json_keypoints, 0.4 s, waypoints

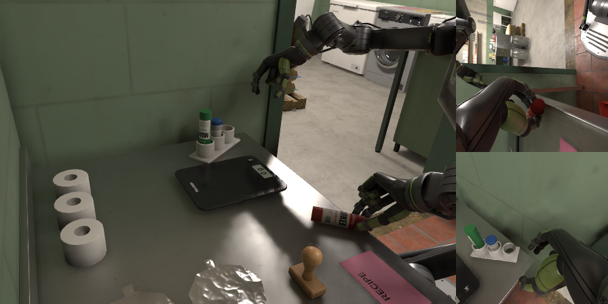R 546 -4 149, 16 45 -88, 90 -42 -5, 55, tips 16 12 124, 24 82 125, 6 81 125, -10 40 66, -21 39 59. L 271 316 23, 61 2 -79, -3 100 1, 21, tips 14 -31 123, 24 -67 125, 6 -66 124, -10 -40 62, -21 -39 56. Camera 365 937 457, 25 -85 -47, -95 -31 5
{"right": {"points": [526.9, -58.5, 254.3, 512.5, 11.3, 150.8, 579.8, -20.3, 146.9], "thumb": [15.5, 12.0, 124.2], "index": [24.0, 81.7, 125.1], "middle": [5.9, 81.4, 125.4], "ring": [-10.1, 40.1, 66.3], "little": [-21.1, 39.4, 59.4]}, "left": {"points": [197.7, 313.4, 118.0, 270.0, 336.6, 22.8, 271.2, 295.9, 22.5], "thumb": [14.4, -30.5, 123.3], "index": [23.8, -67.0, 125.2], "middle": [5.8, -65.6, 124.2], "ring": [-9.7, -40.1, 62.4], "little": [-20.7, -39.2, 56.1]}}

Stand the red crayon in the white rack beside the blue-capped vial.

{"right": {"points": [526.9, -58.4, 254.3, 512.3, 11.5, 150.9, 580.0, -20.3, 146.9], "thumb": [15.6, 12.1, 124.3], "index": [24.0, 81.9, 125.1], "ring": [-10.1, 40.1, 66.2], "little": [-20.7, 39.4, 59.6]}, "left": {"points": [198.1, 313.3, 122.0, 270.6, 329.2, 26.8, 271.4, 303.2, 26.6], "thumb": [18.2, -54.0, 115.1], "index": [21.8, -51.8, 120.8], "middle": [5.7, -54.7, 120.3], "ring": [-9.7, -40.1, 58.5], "little": [-20.9, -39.7, 52.8]}}
